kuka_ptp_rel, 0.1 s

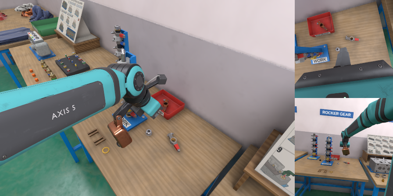R joints -25 -4 111 -14 45 -154, 664 246 202, 50 5 -87, 11 -99 0, 0. Base. Camera 406 -83 633, 43 63 -65, 82 -57 0

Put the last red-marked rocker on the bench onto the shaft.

PTP_REL {A1 0.92, A2 2.17, A3 -1.99, A4 2.33, A5 4.48, A6 -0.92}
GRIP(36.0)
